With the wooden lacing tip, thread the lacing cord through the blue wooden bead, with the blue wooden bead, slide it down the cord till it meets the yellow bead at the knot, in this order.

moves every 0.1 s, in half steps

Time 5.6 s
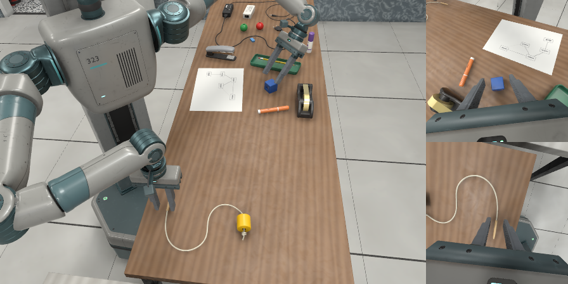C546 R450708389500600500401500510036e377642345 L544700533450582472452500588070e517614603

hold
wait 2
R498504502 L498510500
R500510502 L498522500
R500518502 L498536498
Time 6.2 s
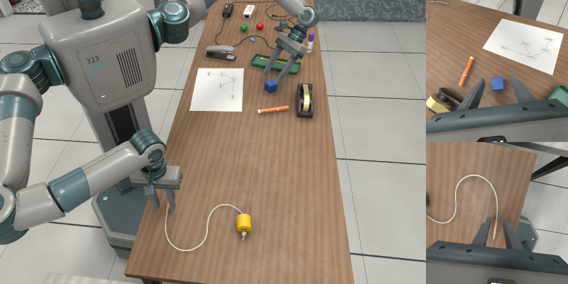C546 R450709389500600500401500510036e377642345 L544701533450582472452500588070e517614603

R500522502 L498542498
R498524502 L498546500
R498524500 L498544500
R498520500 L498538502
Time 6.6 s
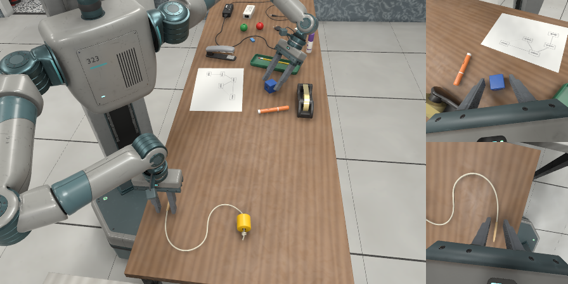C546 R450713389500600500401500510036e377644346 L544708532449582472452500588070e520616602

R498516500 L498528500
L498518502
L498508500
hold
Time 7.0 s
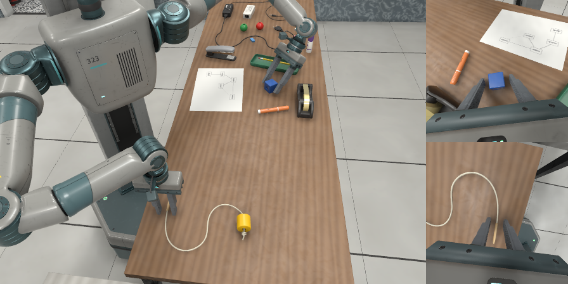C546 R450714389500600500401500510036e377646346 L544712533450582472452500588070e521616601

R498498500500500498464 L498498500500500498460
L498498500500500498460
L498498500500500500460
R498498502500500500500 L498498500500500500460
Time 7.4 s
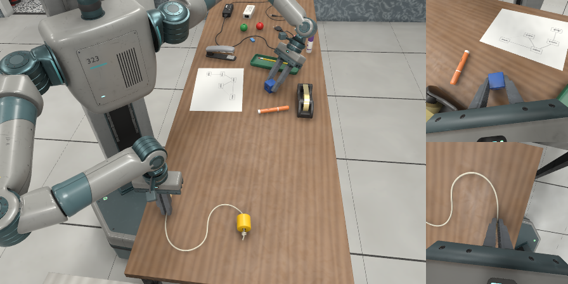C546 R450714389500600500401500510006e376646346 L544712532450582472452500588039e521616601

hold
hold
hold
R498498500 L498480502
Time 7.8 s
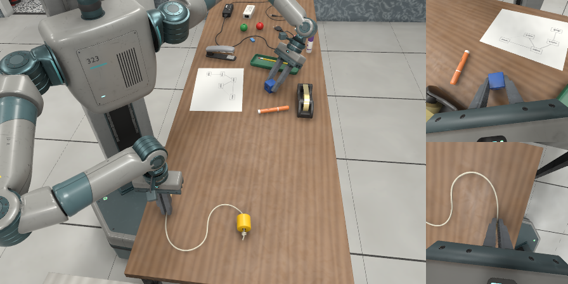C546 R450714389500600500401500510006e377646346 L544712532450582472452500588039e521616601

R498496500 L496460498
R498492500500506502500 L490426488500498500500e480492514
R498490500500514504500e512488500 L480404468e480490514
R498488500502524508500 L460412432500498500500e492498506
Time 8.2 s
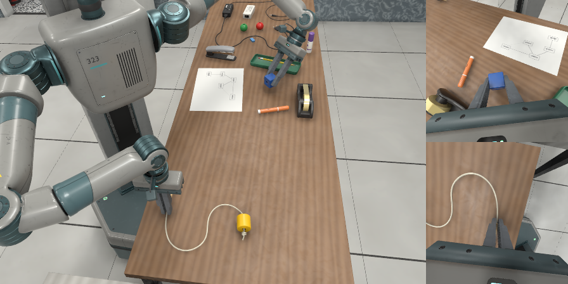C546 R450713389499600500401499514006e377645346 L543701530451582472451500587039e518615603

R498486500502530512500 L440434396500498500500
R498486500504536514500 L426464368
R498484500504538516500 L418482354500496502500
R498484500506540516500 L414492350
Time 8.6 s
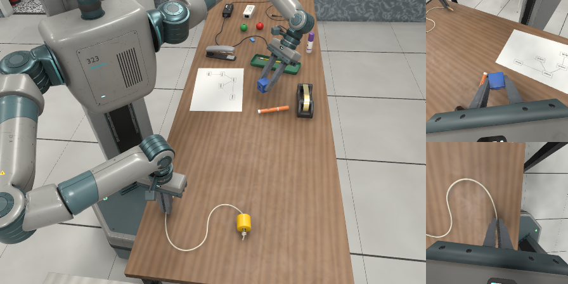C546 R450711389492600503406491532006e381644346 L533696511451582472450499587039e522615600

R500484500506540516500 L412494348498494502500
R502486498506540514500 L412496348
R504490498508540514500 L412496348498496500500
R506492494508540514500 L412498346498496500500
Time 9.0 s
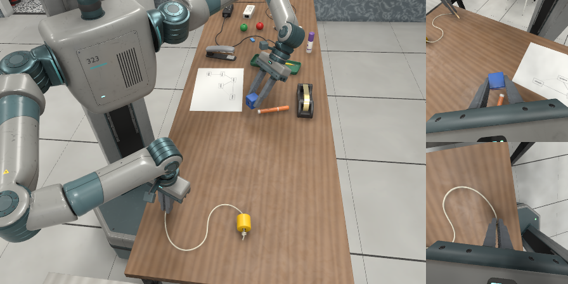C546 R451710389485598509416482551006e383643347 L520695488451582471448499586039e533619590

R508496494510540514500 L412498346498496500500
R508498494510540512500 L410498346498496500500
R508500494510540512500 L412496346498496500500
R508500494510538510500 L412496346498496500500
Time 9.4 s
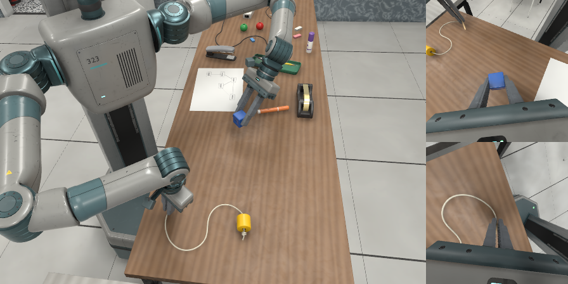C546 R452709388481596518430474566006e385644348 L507696464452583470447499585039e548627571

R506500496512538510500 L412496346498496500500e576552322
R504502496510534508500 L412496346498496500500e564548310
R502500498508528506500 L412496346498494500500e552540306
R500500498506518504500 L414498346e538536300
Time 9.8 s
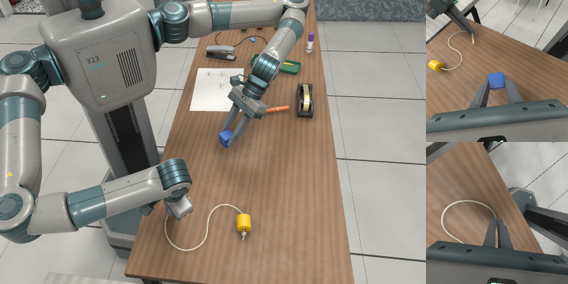C546 R453710387480594526443467575006e384645348 L495695440452582469445499584039e559634543

L416498346
L418498346498496500500
L422502346498496500500
L426520358498494500500
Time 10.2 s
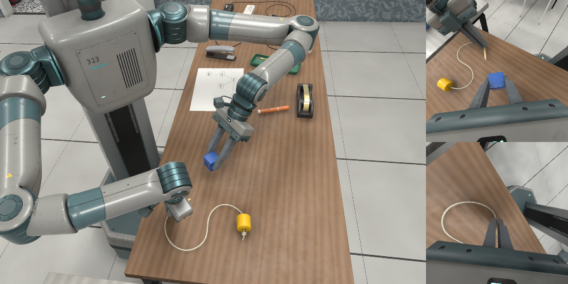C546 R453710387480594528446466577006e384646348 L483696417453582469444499583039e562639512

L434542376
L444566410
L458578442498496500500e476548430
L472572470
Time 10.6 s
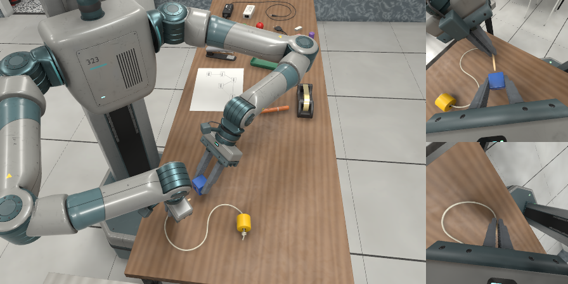C546 R453710387480594528446466577006e384646348 L475705402453582467442499582039e559646492

L482556486
L490534494
hold
hold
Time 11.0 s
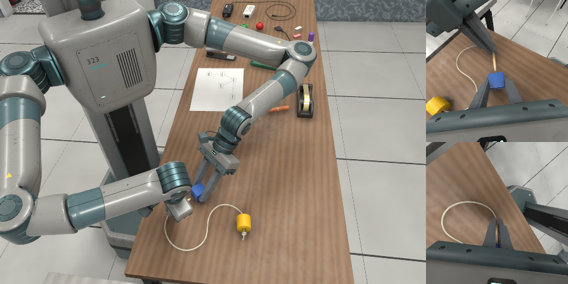C546 R453710387480594528446466577006e384646348 L473711401454582467441500581039e557650490

hold
L498500502
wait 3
R506502508500500498500 L498500500
R512506514502498496500 L498502500
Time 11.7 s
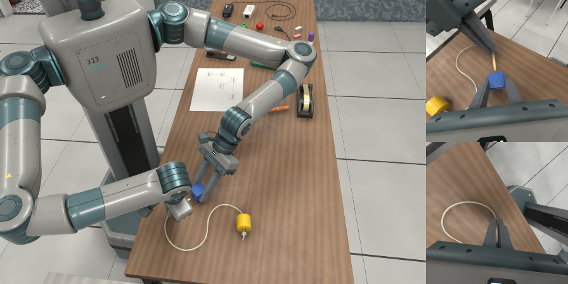C546 R454710387480594528446466577006e384646348 L473711401454582467441500581039e557650490

R520506520
R526502522
R536500528
R542498534
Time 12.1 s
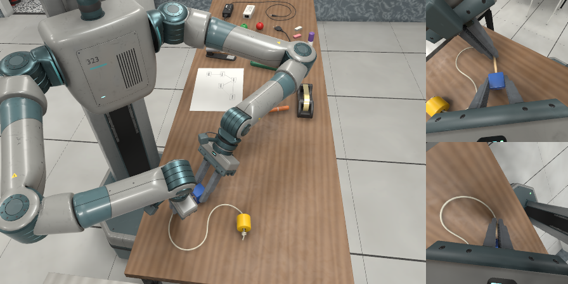C546 R457711390481594529444466576006e388647349 L473712401454582467441500581039e557650490

R548498536
R548498538
R542498532
R534498526
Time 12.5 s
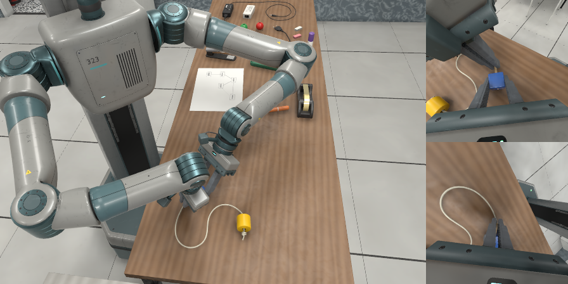C546 R465711395481594529444466576006e396648352 L473712401453582467442500581039e557650490

hold
R510498510
hold
hold
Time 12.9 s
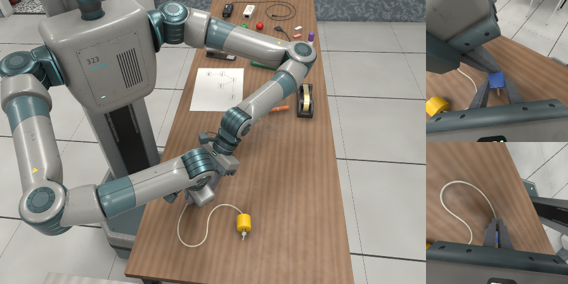C546 R468711398481594529444466576006e399648353 L473712401453582467441500581039e557650490

hold
hold
R498498500500500500540 L498498500500500500514
R498498500500500500540 L498498500500500500511
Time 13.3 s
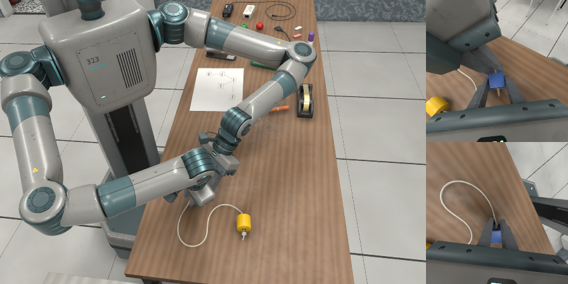C546 R468711398481594529444466576036e399648353 L473712401453582467442500581052e557650490

R498498500500500500537
hold
hold
hold
R500498502498502494500 L502498504
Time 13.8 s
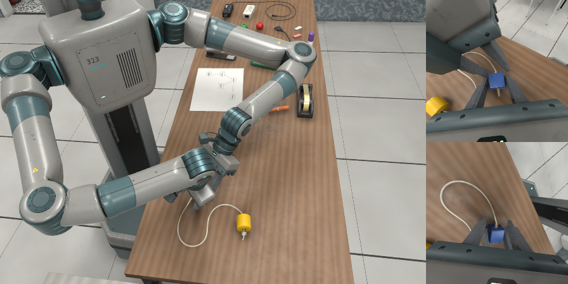C546 R468711398481594529444466576058e399648353 L473712401453582467442500581050e557650490

R506500506496504482500 L508498508
R512500510494506470500 L514498514
R518502514492508460500 L520498518
R522500516492508454500 L524498520
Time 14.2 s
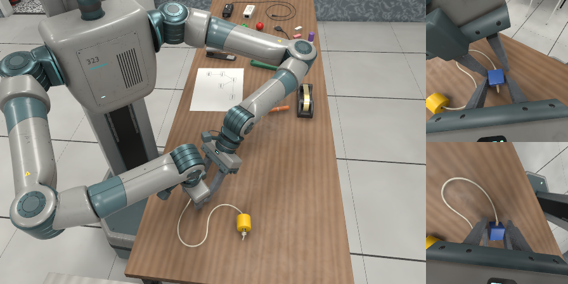C546 R470711399496597526443477578058e394649352 L476712403453582467442500581050e558650492

R526500518492508452500 L528498522
R526500518492506452500 L528498520
R522500516492504456500 L524498518
R516498514494502464500 L518498514
